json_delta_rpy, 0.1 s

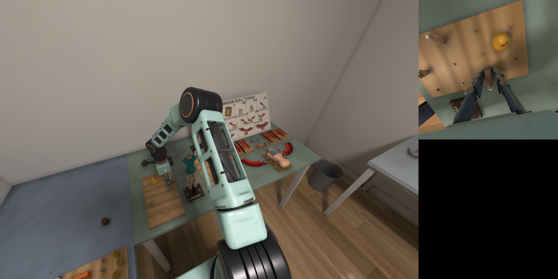R 556 98 34, 1 -1 -100, 100 0 1, 29. Base. Camera -3 100 765, 70 -32 -64, -41 -91 0

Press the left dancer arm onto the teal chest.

{}
